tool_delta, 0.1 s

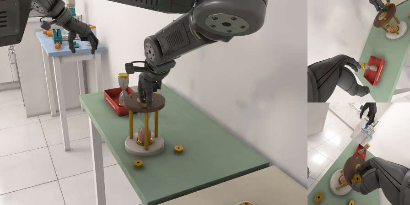R -15 359 770, 0 100 -1, -27 1 96, 19, tips 12 23 104, 21 55 105, 5 56 105, -8 34 48, -18 34 44. L -236 288 1030, -3 95 31, -100 0 -9, 50, tips 13 -7 105, 20 -71 106, 5 -70 105, -8 -34 56, -18 -32 50. Base. Camera 533, 0 42 91, 100 -1 0

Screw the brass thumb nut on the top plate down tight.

R499501498499500548485t503515495i498490497m500494498r500500500l501500501 L500501500500500500501t500500500i500501500m500501500r500500500l500500500 B500500500
